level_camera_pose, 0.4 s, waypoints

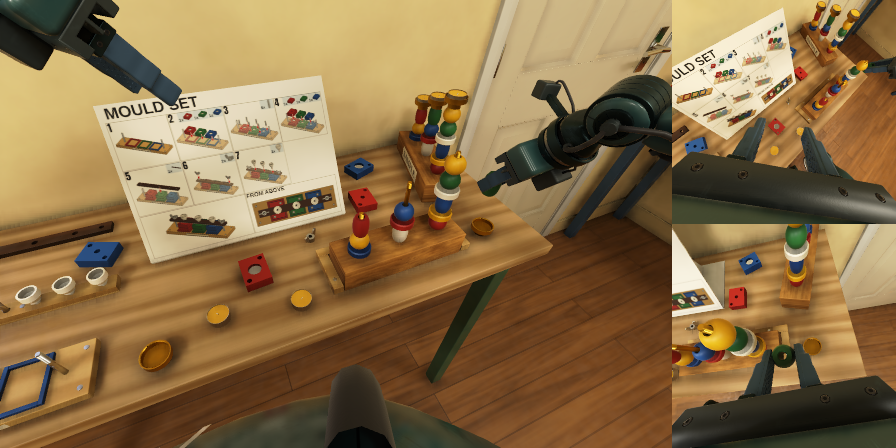R 274 327 441, -23 83 51, 90 -1 43, 28. L -192 121 328, 32 81 48, 84 -1 -55, 51. Base. Camera 501, 0 70 72, 100 0 0
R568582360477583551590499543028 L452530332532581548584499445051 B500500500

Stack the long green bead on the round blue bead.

R552570346476583550590500543024
